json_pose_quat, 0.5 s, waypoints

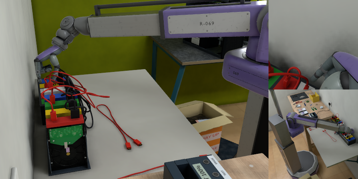R 594 -558 121, 14 35 -93, 96 -27 4, 13, tips 15 25 121, 15 73 123, 7 33 80, -8 29 72, -18 31 64. Base. Camera 949 521 604, -52 -74 -43, -82 57 2
{"arm": {"position": [0.594, -0.558, 0.121], "rotation": [0.099, -0.779, -0.597, -0.165], "gripper": 0.013, "thumb": [0.015, 0.025, 0.121], "index": [0.015, 0.073, 0.123], "middle": [0.007, 0.033, 0.080], "ring": [-0.008, 0.029, 0.072], "little": [-0.018, 0.031, 0.064]}, "base": [0.000, 0.000, 0.000]}

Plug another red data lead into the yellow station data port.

{"arm": {"position": [0.590, -0.565, 0.149], "gripper": 0.012, "thumb": [0.015, 0.026, 0.122], "index": [0.015, 0.069, 0.123], "middle": [0.006, 0.035, 0.084], "ring": [-0.009, 0.031, 0.077], "little": [-0.018, 0.033, 0.069]}}
